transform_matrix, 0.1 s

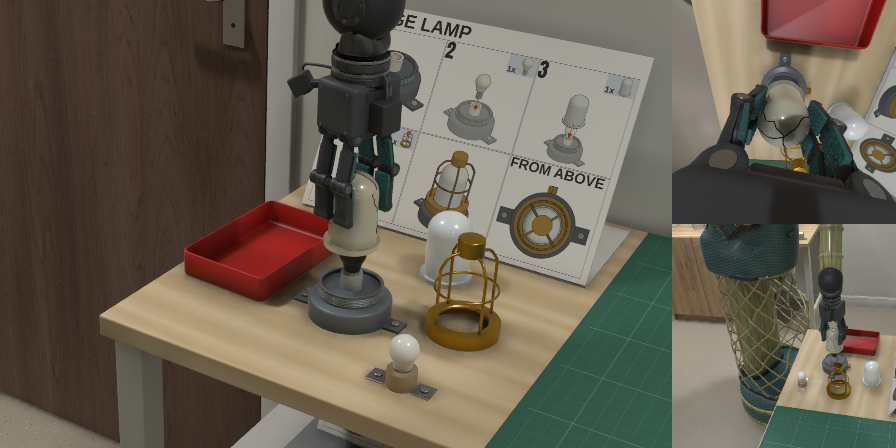R 640 -354 148, 1 0 -100, 99 13 1, 53. Camera -117 -1219 678, 58 69 -44, 78 -63 5
matrix: -0.135 0.991 0.008 0.640 0.991 0.135 0.001 -0.354 0.000 0.008 -1.000 0.148; gripper: 0.053

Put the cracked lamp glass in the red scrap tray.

matrix: 0.094 0.996 0.004 0.633 0.996 -0.094 0.002 -0.335 0.002 0.004 -1.000 0.169; gripper: 0.050
